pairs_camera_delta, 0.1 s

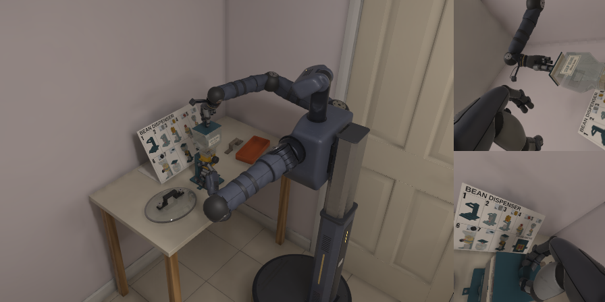R -97 -136 2079, 0 82 57, -34 -54 77, 18, tips 15 30 124, 24 62 125, 6 62 125, -10 43 56, -22 42 51. L -123 95 1948, -77 -36 53, -32 93 18, 49, tips 15 -15 124, 24 -79 125, 6 -79 125, -10 -40 66, -22 -39 59. Base. Camera 1441, 0 -82 -57

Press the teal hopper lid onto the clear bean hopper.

R: position x=+1 y=+0 z=+1 rotation rx=+0.0 ry=+0.1 rz=+0.7 grip=-15 thumb thumb_x=+2 thumb_y=+21 thumb_z=-7 index index_x=-2 index_y=-10 index_z=-3 middle middle_x=+0 middle_y=-10 middle_z=-4 ring ring_x=+0 ring_y=+0 ring_z=+0 little little_x=+0 little_y=+0 little_z=+0 | L: position x=+0 y=+0 z=+0 grip=-1 thumb thumb_x=+0 thumb_y=+0 thumb_z=+0 index index_x=+0 index_y=+0 index_z=+0 middle middle_x=+0 middle_y=+0 middle_z=+0 ring ring_x=+0 ring_y=+0 ring_z=+0 little little_x=+0 little_y=+0 little_z=+0 | base forward=+0 left=+0 turn_left=+0.0
